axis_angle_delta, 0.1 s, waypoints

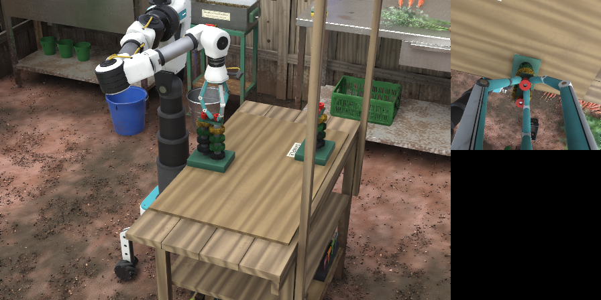R 358 -325 212, 0 0 -100, -27 -96 0, 21, tips 0 -18 199, 13 8 199, -14 10 199. Base. Camera 1195 -2225 1290, -34 79 -51, 92 39 0

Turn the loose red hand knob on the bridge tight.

position: -0.1 0.0 0.1; rotation: -0.13 -0.04 0.99 0.1; gripper: 2.8; thumb: 0.0 -0.4 0.0; index: 0.3 0.2 0.0; middle: -0.4 0.2 0.0
base: 0.0 -0.1 0.0
